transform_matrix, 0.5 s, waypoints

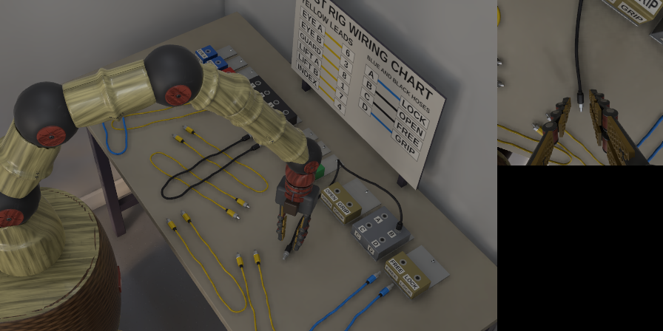R 629 48 55, -7 -10 -99, 83 -56 0, 33. Base. Camera 354 -866 1502, 11 62 -78, 99 -17 1
matrix: 0.554 0.830 -0.071 0.629 0.823 -0.558 -0.102 0.048 -0.124 -0.002 -0.992 0.055; gripper: 0.033
base: 0.000 0.000 0.000

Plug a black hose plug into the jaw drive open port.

matrix: 0.554 0.829 -0.071 0.628 0.821 -0.559 -0.116 0.048 -0.136 0.006 -0.991 0.021
